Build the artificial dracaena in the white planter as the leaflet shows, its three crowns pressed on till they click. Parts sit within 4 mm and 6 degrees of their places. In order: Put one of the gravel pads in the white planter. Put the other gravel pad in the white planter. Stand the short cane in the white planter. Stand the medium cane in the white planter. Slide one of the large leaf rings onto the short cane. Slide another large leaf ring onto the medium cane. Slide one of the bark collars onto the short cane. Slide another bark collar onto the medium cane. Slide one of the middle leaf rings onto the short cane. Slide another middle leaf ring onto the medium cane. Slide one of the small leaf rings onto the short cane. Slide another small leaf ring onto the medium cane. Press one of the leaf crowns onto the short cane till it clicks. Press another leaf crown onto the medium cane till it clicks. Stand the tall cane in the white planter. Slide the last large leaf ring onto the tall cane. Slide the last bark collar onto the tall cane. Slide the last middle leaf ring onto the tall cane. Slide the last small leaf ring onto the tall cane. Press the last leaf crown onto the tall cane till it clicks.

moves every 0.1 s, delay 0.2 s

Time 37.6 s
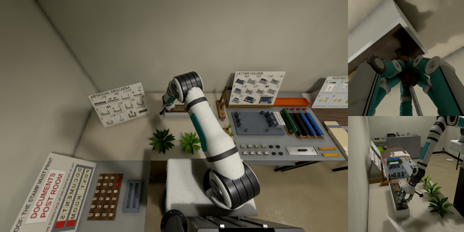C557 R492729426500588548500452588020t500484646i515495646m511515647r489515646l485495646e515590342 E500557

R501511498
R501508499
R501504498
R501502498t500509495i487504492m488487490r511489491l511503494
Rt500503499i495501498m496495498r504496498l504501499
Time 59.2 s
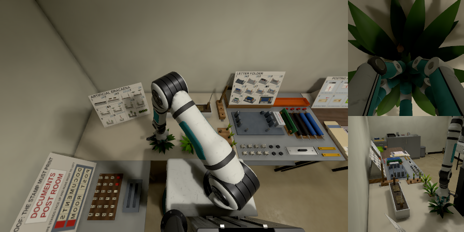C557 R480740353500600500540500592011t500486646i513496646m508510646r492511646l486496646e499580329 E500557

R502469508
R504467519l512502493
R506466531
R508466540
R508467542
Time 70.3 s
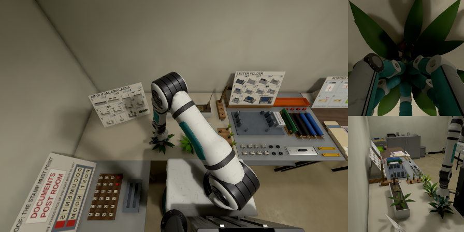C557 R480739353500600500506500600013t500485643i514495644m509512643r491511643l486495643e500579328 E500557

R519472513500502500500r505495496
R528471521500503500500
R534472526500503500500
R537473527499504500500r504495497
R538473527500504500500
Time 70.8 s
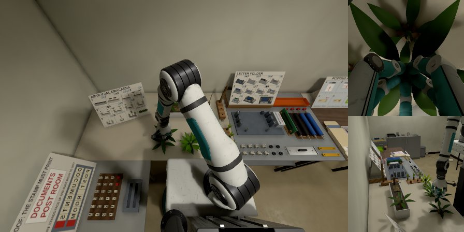C557 R487723359500600500509500600013t500485643i514495644m509512643r491511643l486495643e509566326 E500557

R539474528500504499500l507503496
R539476528500504499500
R539476529500504499500
R539476529500504500500
R539476529500505500500
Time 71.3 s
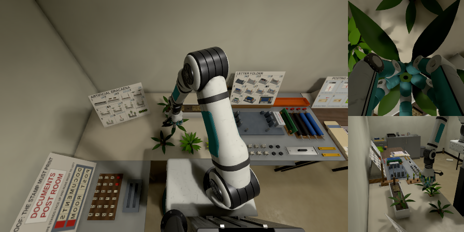C557 R507710374500600499516501599013t500485643i514495644m509512643r491511643l486495643e525558328 E500557

R540477529500505499500
R540478529500504499500
R539478529500504499500
R539478530501505500500
R540478530501505500500
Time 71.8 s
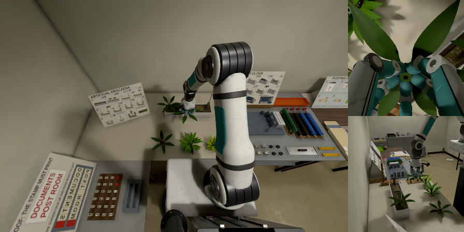C557 R528697390500600499524501597013t500485643i514495644m509512643r491511643l486495643e539555328 E500557

R541479529500504499500
R541480529500504499500
R540480530500504500500
R540480530500504500500
R541482530500504499500
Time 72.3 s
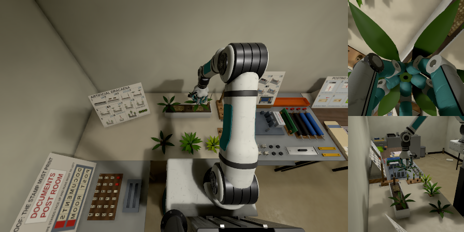C557 R549686407500600499532501595013t500485643i514495644m509512643r491511643l486495643e549556330 E500557

R541484529500504499500r505495496
R539486528501503500500
R532492523501502500500
R523500517500502500500
R513509509
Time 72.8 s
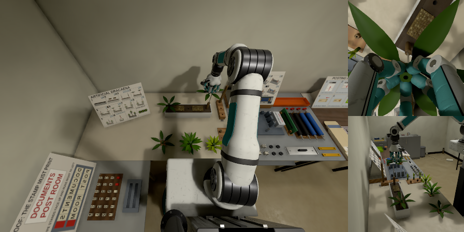C557 R570677423500600499538501592013t500485643i514495644m509511643r492511643l486495643e558564336 E500557

R504514503
R500510499
R500503498501500499500
R500499498
Ri493502497
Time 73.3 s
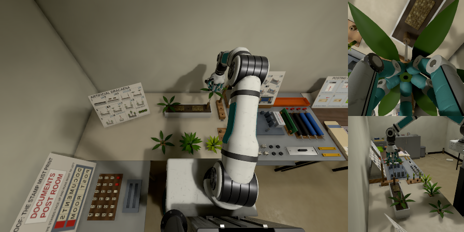C557 R576681428500600499540501592013t500485643i514495644m509511643r492511643l486495643e561571340 E500557

hold
Rr504495497
Ri493503496m495496497
R500500499
hold
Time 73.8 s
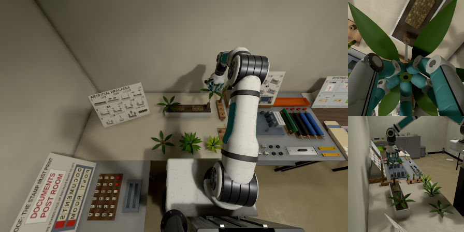C557 R576681428501600499540500592013t500485643i514495644m509511643r492511643l486495643e561570340 E500557

hold
hold
R501505499499501502500
R501510499499502503500
R501511499
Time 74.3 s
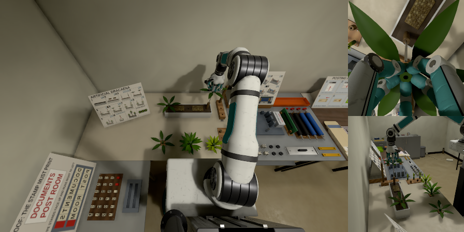C557 R576682428500600499540501592013t500485643i514495644m509512643r491511643l486495643e562572340 E500557

R501507499
R501506498
R500506498500500500500
R500504499l507504496
Rm496496497
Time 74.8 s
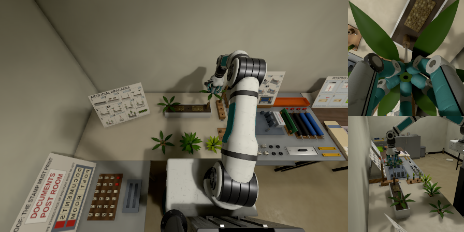C557 R576688428498600498541503591013t500485643i514495644m509512643r491511643l486495643e562574342 E500557

R501499499
Rl507503496
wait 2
R500515499
R500531499
R500539499
